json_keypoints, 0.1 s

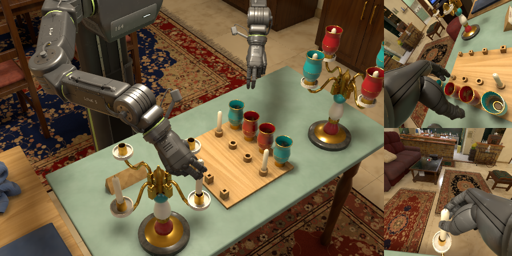R 735 -308 391, 22 52 -83, 91 -41 -2, 10, tips 13 28 104, 20 49 106, 5 50 105, -8 36 47, -19 35 43. L 483 196 253, 0 0 -100, -65 76 0, 68, tips 13 1 105, 20 -79 106, 5 -79 105, -8 -33 56, -18 -33 50. Base. Camera 1187 -771 1090, -53 52 -67, 70 71 -1
{"right": {"points": [709.4, -370.5, 490.5, 721.9, -302.0, 391.7, 748.8, -314.2, 391.0], "thumb": [12.9, 27.6, 104.4], "index": [19.9, 49.0, 105.7], "middle": [5.3, 50.5, 104.8], "ring": [-8.3, 35.7, 46.9], "little": [-18.5, 35.1, 42.9]}, "left": {"points": [482.9, 196.2, 372.8, 454.9, 229.8, 252.7, 511.8, 162.7, 253.0], "thumb": [12.5, 1.3, 104.5], "index": [19.9, -79.2, 105.8], "middle": [5.1, -79.4, 105.2], "ring": [-8.5, -33.5, 55.7], "little": [-18.3, -33.0, 49.7]}, "base": [0.0, 0.0, 0.000]}

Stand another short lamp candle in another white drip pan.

{"right": {"points": [709.2, -369.4, 490.4, 726.0, -302.9, 391.4, 744.2, -311.2, 390.9], "thumb": [14.8, 39.5, 100.5], "index": [18.3, 41.2, 102.8], "middle": [5.1, 45.7, 102.8], "ring": [-8.4, 35.8, 46.6], "little": [-18.3, 35.1, 42.9]}, "left": {"points": [482.9, 196.5, 372.7, 454.7, 230.2, 252.6, 512.0, 162.6, 252.9], "thumb": [12.4, 1.3, 104.5], "index": [19.9, -79.0, 105.8], "middle": [5.1, -79.6, 105.2], "ring": [-8.5, -33.4, 55.7], "little": [-17.9, -33.1, 49.0]}}
